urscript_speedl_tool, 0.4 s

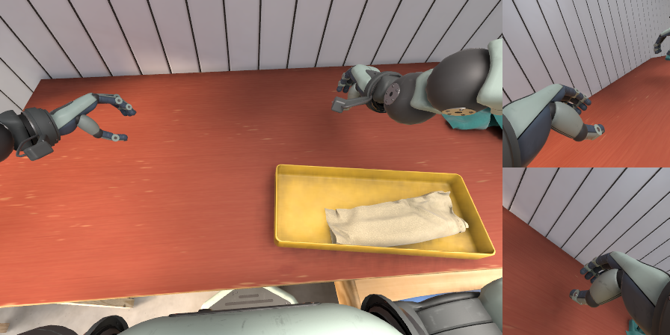R 200 367 408, -14 93 33, 12 -31 94, 32, tips 12 17 105, 18 61 106, 3 61 105, -11 62 102. L -253 367 331, 62 76 19, -19 38 -90, 40, tips 13 -13 104, 18 -66 105, 3 -66 106, -11 -66 102. Base. Head -4 58. Camera 1369, 0 85 53, 100 0 0

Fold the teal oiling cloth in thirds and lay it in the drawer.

speedl(in_tool([0.000, 0.000, 0.000, 0.00, 0.00, 0.00]), a=5) # right
rq_move(154) # right
set_thumb([0.000, 0.000, 0.000]) # right
set_index([0.000, 0.000, 0.000]) # right
set_middle([0.000, 0.000, 0.000]) # right
set_ring([0.000, 0.000, 0.000]) # right
speedl(in_tool([0.000, 0.000, 0.000, 0.00, 0.00, 0.00]), a=5) # left
rq_move(128) # left
set_thumb([0.000, 0.000, 0.000]) # left
set_index([0.000, 0.000, 0.000]) # left
set_middle([0.000, 0.000, 0.000]) # left
set_ring([0.000, 0.000, 0.000]) # left
set_base([0.055, 0.000, 0.001])
set_head([0.00, 0.00])
